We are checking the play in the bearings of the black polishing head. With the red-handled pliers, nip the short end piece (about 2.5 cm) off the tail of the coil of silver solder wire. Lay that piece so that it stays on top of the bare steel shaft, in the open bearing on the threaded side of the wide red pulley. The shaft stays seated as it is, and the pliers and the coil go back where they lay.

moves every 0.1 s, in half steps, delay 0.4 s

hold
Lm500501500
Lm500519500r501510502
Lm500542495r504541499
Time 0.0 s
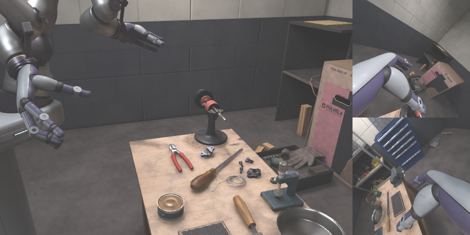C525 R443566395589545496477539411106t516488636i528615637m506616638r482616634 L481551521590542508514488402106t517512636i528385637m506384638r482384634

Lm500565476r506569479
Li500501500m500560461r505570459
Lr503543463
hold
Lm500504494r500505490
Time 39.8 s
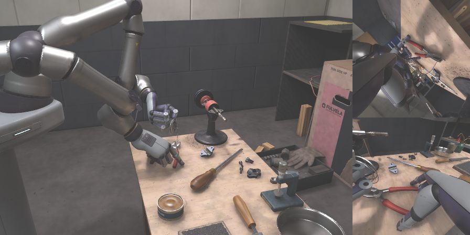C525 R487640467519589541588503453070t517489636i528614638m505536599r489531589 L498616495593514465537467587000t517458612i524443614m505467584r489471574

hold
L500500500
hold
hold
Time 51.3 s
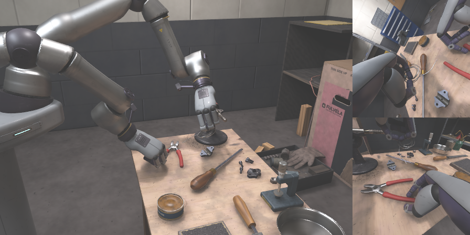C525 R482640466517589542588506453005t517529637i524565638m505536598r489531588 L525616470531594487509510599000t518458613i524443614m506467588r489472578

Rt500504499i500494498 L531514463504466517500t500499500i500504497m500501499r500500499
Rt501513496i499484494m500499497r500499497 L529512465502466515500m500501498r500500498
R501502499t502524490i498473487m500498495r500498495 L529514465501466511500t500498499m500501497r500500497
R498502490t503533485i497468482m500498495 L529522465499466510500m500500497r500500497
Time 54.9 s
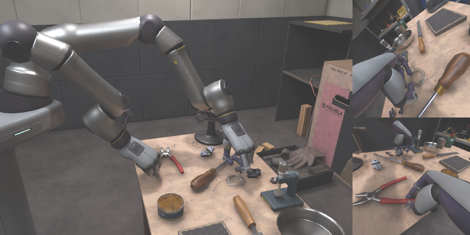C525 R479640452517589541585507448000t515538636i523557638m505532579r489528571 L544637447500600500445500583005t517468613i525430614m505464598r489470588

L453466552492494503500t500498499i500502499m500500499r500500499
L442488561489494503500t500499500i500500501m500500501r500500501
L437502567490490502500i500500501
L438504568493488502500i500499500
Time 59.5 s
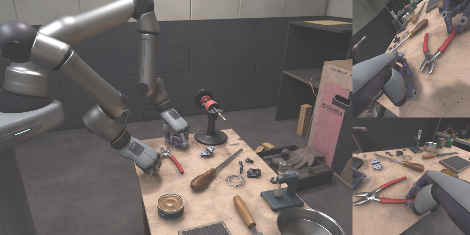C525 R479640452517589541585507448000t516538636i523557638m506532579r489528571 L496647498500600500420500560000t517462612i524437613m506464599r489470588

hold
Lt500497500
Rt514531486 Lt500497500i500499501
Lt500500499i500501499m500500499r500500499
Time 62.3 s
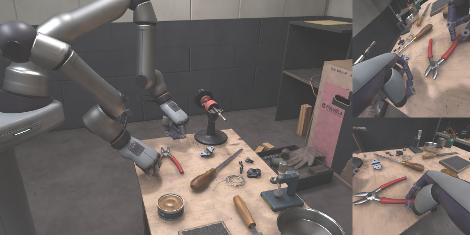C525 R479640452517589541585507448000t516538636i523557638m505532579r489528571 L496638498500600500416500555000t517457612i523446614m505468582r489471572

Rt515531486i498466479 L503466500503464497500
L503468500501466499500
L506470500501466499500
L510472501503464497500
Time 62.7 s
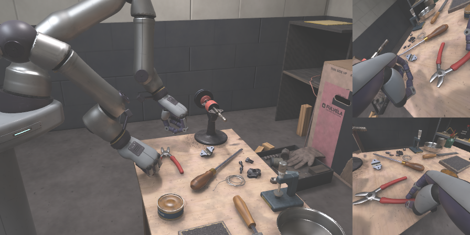C525 R479640452517589541585507448000t516538636i523557638m505532579r489528571 L496631498502600501406502533000t517457612i523446614m505468582r489471572

L513474501503464497500
L517478502501464499500
L521482503501464499500
L521484503501464499500
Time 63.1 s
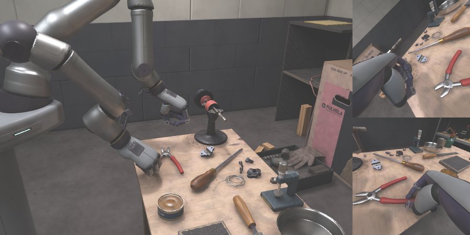C525 R479640452517589541585507448000t516538636i523557638m506532579r489528571 L497624498504600502400504507000t517457612i523446614m505468582r489471572

L523482502503464497500
L523482502503464497500
L523484502501464499500
L521484503501464499500
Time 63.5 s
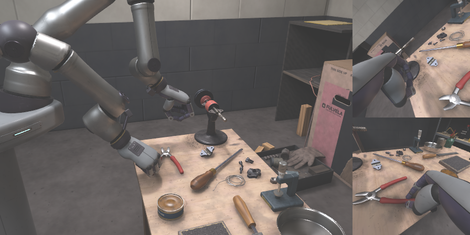C525 R479640452517589541585507448000t516538636i523557638m505532579r489528571 L500619499505600505402506480000t517457612i523446614m505468582r489471572

L521484503501464499500
L523482502501464499500
L523482502501464499500
L523482505501464496500
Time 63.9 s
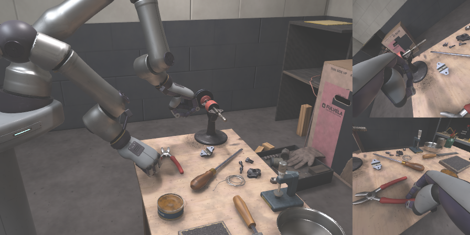C525 R479640452517589541585507448000t516538636i523557638m505532579r489528571 L505616499505600507411508454000t517457612i523446614m506468582r489471572

L523484505501464496500
L524484503501464499500
L523484502501464499500
L521482503503464497500
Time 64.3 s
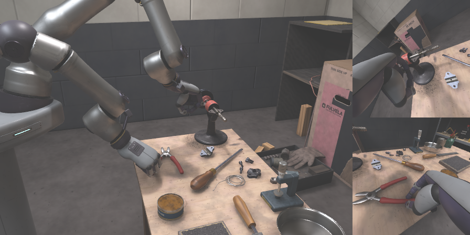C525 R479640452517589541585507448000t516538636i523557638m506532579r489528571 L510612500505599509427510432000t517457612i523446614m506468582r489471572

L521484503503464497500
L524484503500466497500
L524482503500466497500
L523484505501464499500
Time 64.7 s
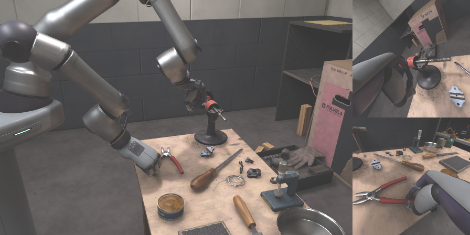C525 R479640452517589541585507448000t516538636i523557638m505532579r489528571 L515608501504599512449512415000t517457612i523446614m505468582r489471572

L523484505503464497500
L524486503501464496500
L524488503501464496500
L530496506501464499500
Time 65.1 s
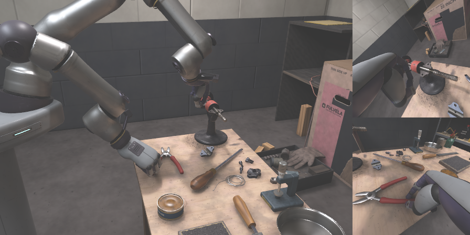C525 R479640452517589541585507448000t516538636i523557638m506532579r489528571 L520604502503599513473513405000t517457612i523446614m506468582r489471572

L533506505501466499500
L536514505503468497500
L534518507501472496500
L527516506500478497500
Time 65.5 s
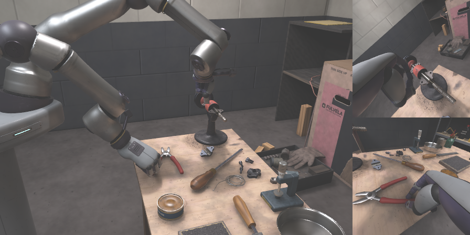C525 R479640452517589541585507448000t516538636i523557638m505532579r489528571 L525601502501599515501515401000t517457612i523446614m506468582r489471572

L519510503501484499500
L510506501
hold
hold
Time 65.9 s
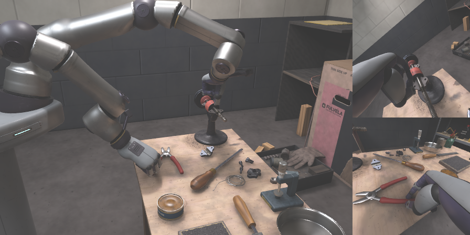C525 R479640452517589541585507448000t516538636i523557638m505532579r489528571 L532603504499599516525516404000t517457612i523446614m506468582r489471572

hold
hold
hold
hold
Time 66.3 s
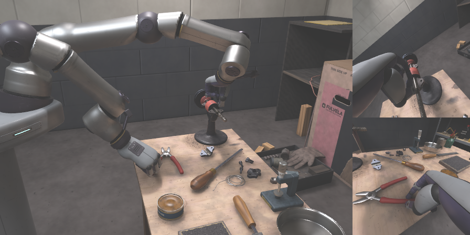C525 R479640452517589541585507448000t516537636i523557638m506532579r489528571 L534605504498599516532516407000t517457612i523446614m506468582r489471572

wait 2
L500508500
L499516501
L499518501
L499516501
L499514501
L499512501
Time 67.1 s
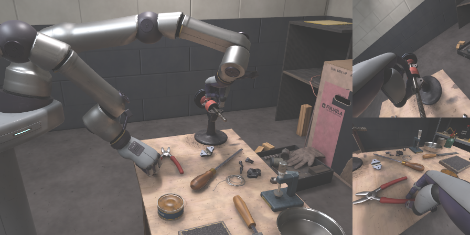C525 R479640452517589541585507448000t516537636i523557638m506532579r489528571 L534606504498599516532516407000t517457612i523446614m505468582r489471572

L500510500
L500508500
L500508500
L500508500
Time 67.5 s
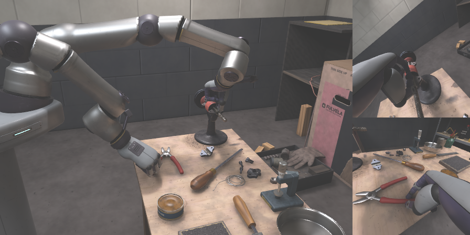C525 R479640452517589541585507448000t516538636i523557638m505532579r489528571 L534609504498599516532516406000t517457612i523446614m506468582r489471572

hold
hold
hold
hold
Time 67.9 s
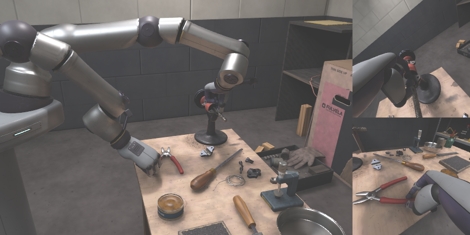C525 R479640452517589541585507448000t516538636i523557638m505532579r489528571 L534611504498599516532516406000t517457612i523446614m506468582r489471572

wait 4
L500502500
L500504500
Rt515530486i498466478 L500504500
hold
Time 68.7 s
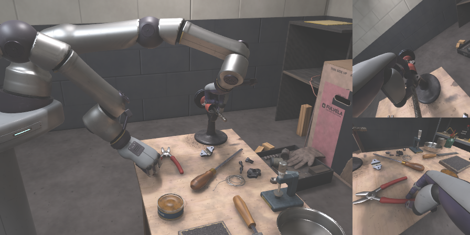C525 R479640452517589541585507448000t516538636i523557638m505532579r489528571 L534611504498599516532516407000t517457612i523446614m506468582r489471572

hold
hold
hold
hold
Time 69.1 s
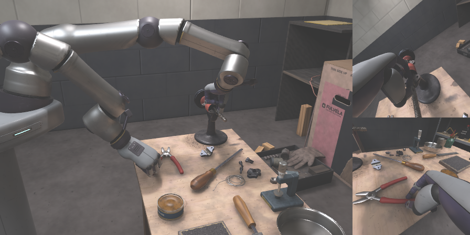C525 R479640452517589541585507448000t516537636i523557638m506532579r489528571 L534611504498599516532516407000t517457612i523446614m506468582r489471572

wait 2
Li500502498m500500501r500500501
L500502497t500501500i500497499m500499507r500500506
L501502496t500505501i501491500m500498513r500498510
L500500494t499506501i501489501m500497513r500498510
L500500494t500507501m500497510r500498509
L501502496t500506501r500499507
L501502496i500499500m500499503
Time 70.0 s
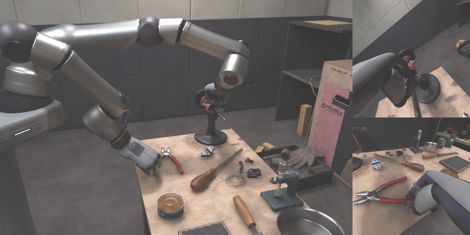C525 R479640452517589541585507448000t516537636i523557637m506532579r489528571 L534611504498599516532516406000t517457612i523445613m506467583r489471574

Lr500500502
hold
L500500500
L500496500
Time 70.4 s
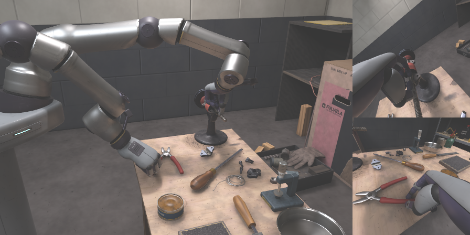C525 R479640452517589541585507448000t516537636i523557637m506532579r489528571 L534611503499599516532515406000t517463612i524434614m505464597r489469586

L500492500
L500486500500500500500t500499500
L500482500t500498500
L500478500
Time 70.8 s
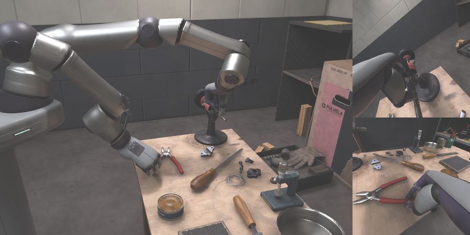C525 R479640452517589541585507448000t516537636i523557637m506532579r489528571 L535611503499599516532515406000t517465613i524434614m505464599r489469588

L500478500
L500478500
L500482500
L500490500
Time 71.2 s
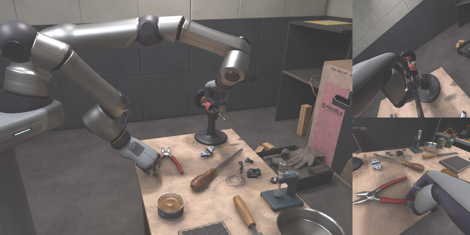C525 R479640452517589541585507448000t516537636i523557637m506532579r489528571 L535608503499599516532516406000t517465613i524434614m505464599r489469588

hold
hold
hold
hold
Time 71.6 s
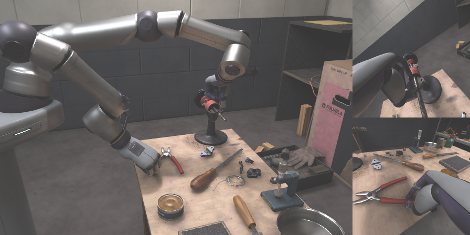C525 R479640452517589541585507448000t516537636i523557637m506532579r489528571 L535603503499599516532515406000t517464613i524434614m506464599r489469588

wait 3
R507502501496496499500 L497484500t500502500i500497500
R513500501490490499500 L492466500t500508500i501492500
R519498503486486501500 L485450505500504500500t500511503i501487500
R521498503485484502500 L478444510500508500500t500515504i501485502
R523498502485484502500 L467442516501516501500
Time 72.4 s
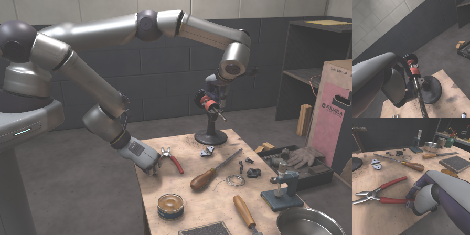C525 R479640452517589541585507448000t516537636i523557637m505532579r489528571 L534603503498599516532516406000t517464613i524434614m506464599r489469588

R524498500485484502500t511529488i498470482 L457448521503524503500
R523498502483482501500t511532487i498468480 L452458524503528503500
R523498502484482499500t511533486 L449466524503532503500
R524498503486482501500t511532486 L447468525503534503500
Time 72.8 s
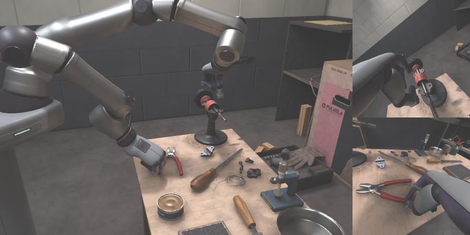C525 R483640452512594533591503458000t519536636i523556637m505532579r489528571 L531592504500599516528516405019t517477616i526420615m506464599r489469588

R527498506489484501500t510533486i498468480 L449468524503532503500
R527500511496486499500 L450468525502532504500
R529502513501486499500 L449470527502532504500
R530502514503488497500 L453472525501530501500
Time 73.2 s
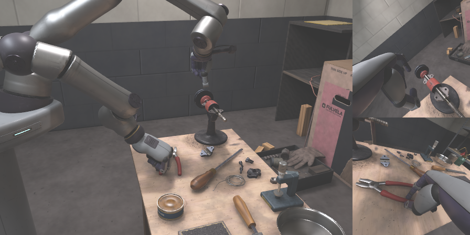C525 R487639452508597523595500470000t519536637i523556637m506532579r489528571 L520583510502598519505518402024t517481617i526417616m506464599r489469588

R530500514503488497500 L457474521501526501500
R529502513504488498500 L467480516501520501500
R526502510504490498500 L479488511501514501500
R516502506 L489494506
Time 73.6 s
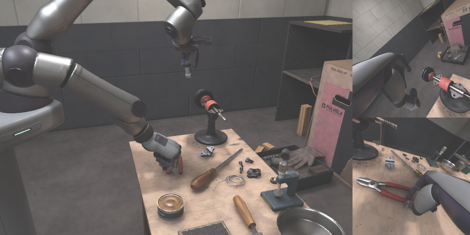C525 R493639454505598521598499480000t519536637i523556637m505532579r489528571 L509577515505598519481520404024t517481617i526417616m505464599r489469588

hold
hold
R500500500
R500500500499500499500
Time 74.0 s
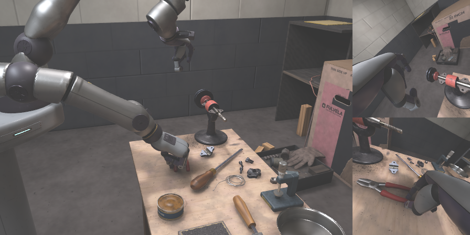C525 R498639456504597523599499488000t519536637i523556637m506532579r489528571 L503573518507598519467521408024t517481617i526417616m506464599r489469588

R500500500497496497500
R501500501494492497500
R501500501494490497500t508530488i498471483
R499500501494490497500t508531487i498470482
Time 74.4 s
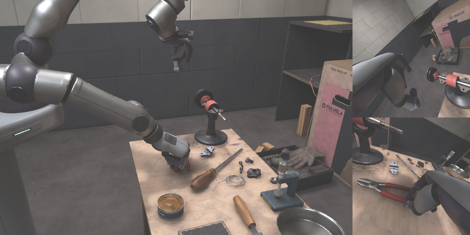C525 R499639456504597523599499488000t519536637i523556637m505532579r489528571 L503573518507598519468521408024t517481617i526417616m506464599r489469588

R499500501494490495500t508530488i498471483
R499500501494488495500t507523492i498477488m500499499r500500499
R499500501494490497500t503515495i499486493
R499502501496492499500m500500499
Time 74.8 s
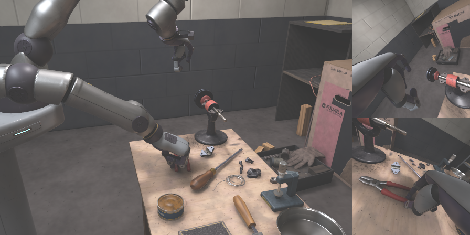C525 R499639456505598520600496494000t519536637i523557637m505532579r489528571 L503573518507598519468521408024t517481617i526417616m506464599r489469588

Ri499485493
R500500500499498499500t502515496
hold
hold
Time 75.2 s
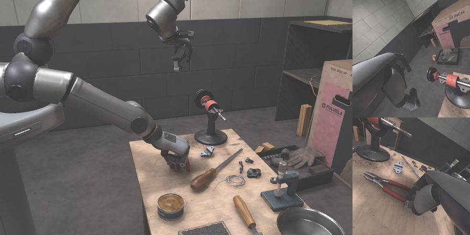C525 R498639457506598517600494502000t520536637i523558637m505531578r489528570 L503573518507598519468521408024t517481617i526417616m505464599r489469588

Rt501511497i499488495
Rt500504499i499496499
Rt500499500i500501500
Rt500499500i500501500
Rt500498500i500502500
Rt500498500i500502500
Rt500494500i501508500m500500503r500500503
Rt498493500i501511500m500502510r500501510
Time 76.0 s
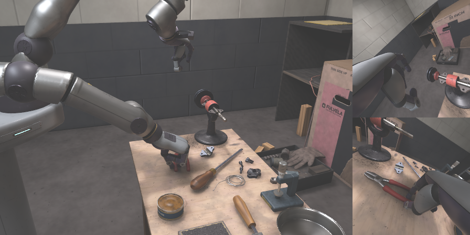C525 R498639457506599516600493504000t520535637i523559638m505532578r489528570 L503573518507598519468521408024t517481617i526417616m506464599r489469588

Rt498496500m500503512r500501512
Rt497498500m500503510r500501512
R500498500t497499500m500503509r500502509
R499482499m500502508
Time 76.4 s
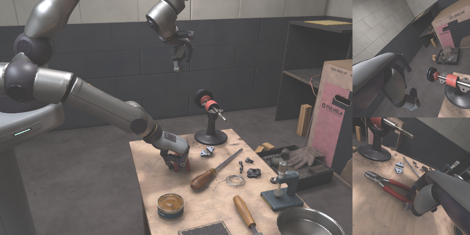C525 R498639457506599516600493504001t520531637i524565638m506532579r489528571 L503573518507598519468521408024t517481617i526417616m505464599r489469588

R494462497t498497500i500503500m500501507
R488448495500502500500t500492500i501509500r500501502
R480444493500504500500t500490500i501512500
R461444486499512501500t501493500i501509500
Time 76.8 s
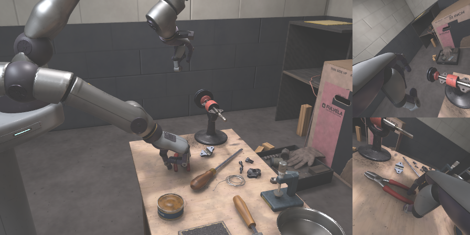C525 R498639457506599516600493504010t517527637i524572638m505535593r489529586 L503573518507598519468521408024t517481617i526417616m506464599r489469588

R441446479499520501500t500497500
R431448472499524501500
R426448468497524500500
R428450470497526500500
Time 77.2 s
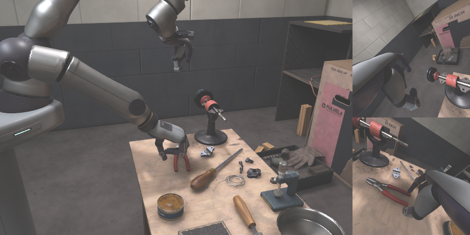C525 R495628455507598516600492501023t516520637i525581638m505536598r489531588 L503573518507598519468521408024t517481617i526417616m506464599r489469588

R428448470497526500500
R428452470497526500500
R426452468497526500500
R423450468497526500500
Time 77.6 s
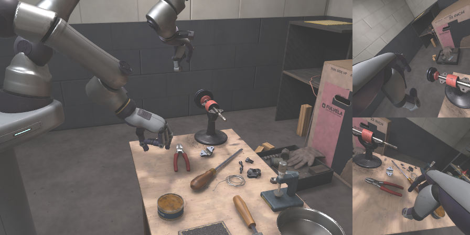C525 R481616449511598515598492484026t516518637i525584638m505536598r489531588 L503573518507598519468521408024t517481617i526417616m505464599r489469588

R426452468497526500500
R428452470497528500500
R432456471497526500500
R445464477499520501500
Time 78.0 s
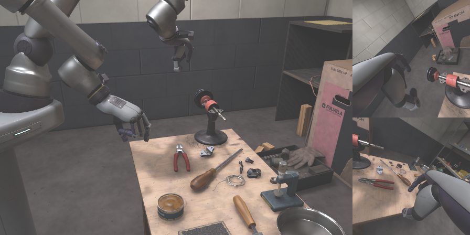C525 R467607443514598513594491468026t516518637i525584638m506536598r489531588 L503573518507598519468521408024t517481617i526417616m506464599r489469588

R461474484499514501500
R478488491
hold
hold
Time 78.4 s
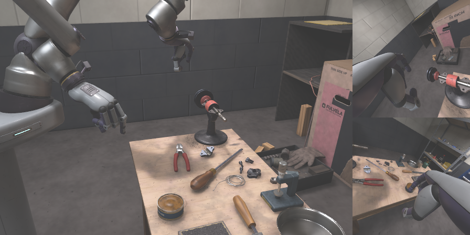C525 R451595436518598509585489449026t516518637i525584638m506536598r489531588 L503573518507598519468521408024t517481617i526417616m506464599r489469588

hold
hold
hold
hold
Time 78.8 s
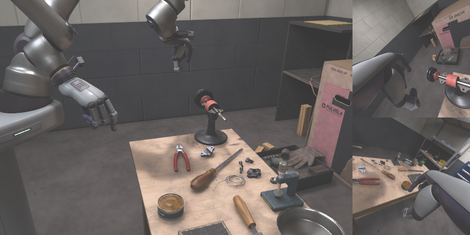C525 R447593435518598508583489446026t516518637i525584638m505536598r489531588 L503573518507598519468521408024t517481617i526417616m506464599r489469588

hold
hold
hold
hold
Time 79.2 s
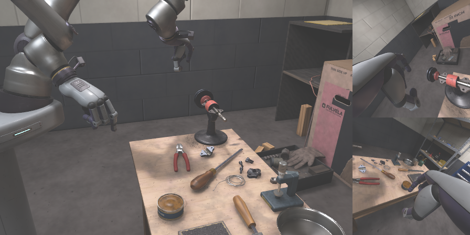C525 R447593435518598508583489446026t516518637i525584638m506536598r489531588 L503573518507598519468521408024t517481617i526417616m505464599r489469588

hold
hold
hold
hold
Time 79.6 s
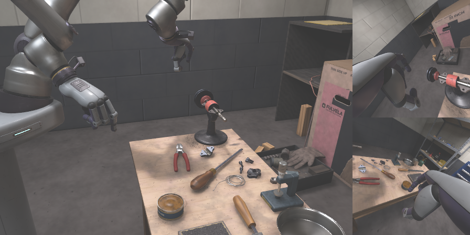C525 R447593435517598508583489446026t516518637i525584638m505536598r489531588 L503573518507598519468521408024t517481617i526417616m505464599r489469588

done
